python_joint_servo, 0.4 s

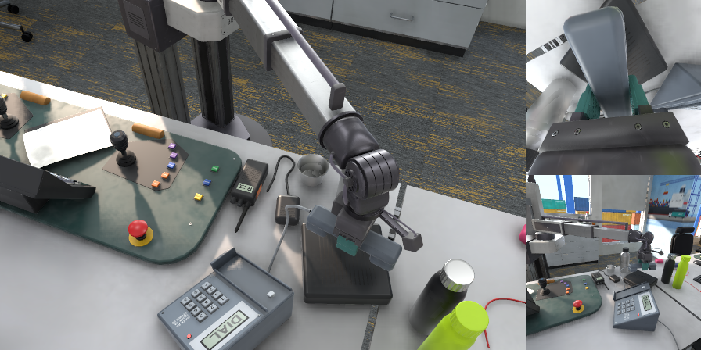R joints 30 218 221 0 -90 -36, 778 -417 121, 0 0 -100, 10 -99 0, 44. Torso joints 594. Base. Camera 920 -864 843, -39 49 -78, 78 62 0
arm.servo_j([0.520, 0.218, 0.221, 0.000, -1.570, -0.624])
arm.gripper.move(0.044)
torso.move(0.594)
base.move(0.000, 0.000, 0.000)

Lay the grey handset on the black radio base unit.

arm.servo_j([0.520, 0.218, 0.222, -0.003, -1.571, -0.625])
arm.gripper.move(0.034)
torso.move(0.582)
